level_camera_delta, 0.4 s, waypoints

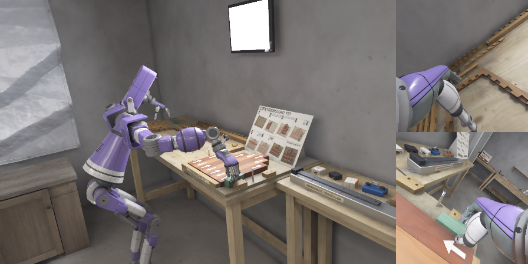R 99 643 1371, 1 100 1, 58 0 -82, 28, tips 13 25 124, 21 67 125, 4 69 124, -13 69 122. L -337 551 2374, 0 100 0, -87 0 -49, 96, tips 15 12 123, 21 -106 124, 4 -106 125, -13 -107 122. Base. Camera 703, -3 28 96, 99 10 0

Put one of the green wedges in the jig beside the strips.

R508500506500500500485t507529491i501486496m500493498r501494498 L502500500 B500500500
